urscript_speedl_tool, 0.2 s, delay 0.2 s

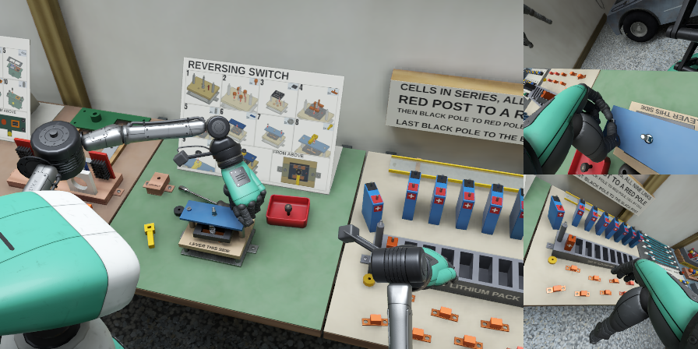R 219 858 586, 0 100 0, 68 0 73, 96, tips 15 -12 123, 21 106 124, 4 106 125, -13 107 122, -28 104 102. L -95 980 877, 0 100 -1, -52 0 85, 0, tips 18 -35 107, 19 -55 108, 6 -45 62, -10 -42 56, -22 -42 51. Base. Camera 1926, -4 69 72, 100 5 0

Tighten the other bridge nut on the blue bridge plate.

speedl(in_tool([0.000, 0.000, 0.000, 0.00, 0.00, 0.00]), a=5) # right
rq_move(0) # right
set_thumb([0.000, 0.000, 0.000]) # right
set_index([0.000, 0.000, 0.000]) # right
set_middle([0.000, 0.000, 0.000]) # right
set_ring([0.000, 0.000, 0.000]) # right
set_little([0.000, 0.000, 0.000]) # right
speedl(in_tool([0.003, -0.002, 0.000, -0.01, -0.01, 1.00]), a=5) # left
rq_move(255) # left
set_thumb([0.000, 0.000, 0.000]) # left
set_index([0.000, 0.000, 0.000]) # left
set_middle([0.000, 0.000, 0.000]) # left
set_ring([0.000, 0.000, 0.000]) # left
set_little([0.000, 0.000, 0.000]) # left
set_base([0.000, 0.000, 0.00])
